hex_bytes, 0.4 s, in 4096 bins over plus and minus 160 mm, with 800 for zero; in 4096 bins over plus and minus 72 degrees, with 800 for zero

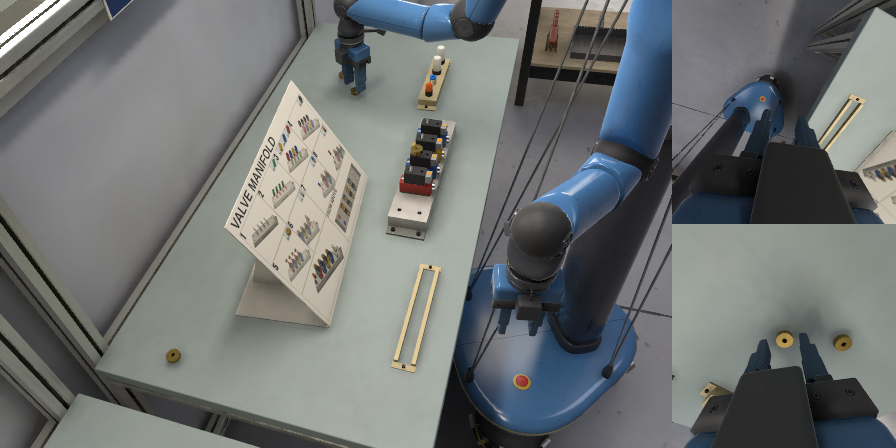R -29 916 1368, 0 100 0, -59 0 80, 43. L 217 813 513, 0 100 0, -99 0 13, 36. Base. Camera 953, -6 73 68, 100 9 0

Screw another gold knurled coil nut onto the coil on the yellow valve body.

7FF8048488008008008C18008008008008008009E2800800800
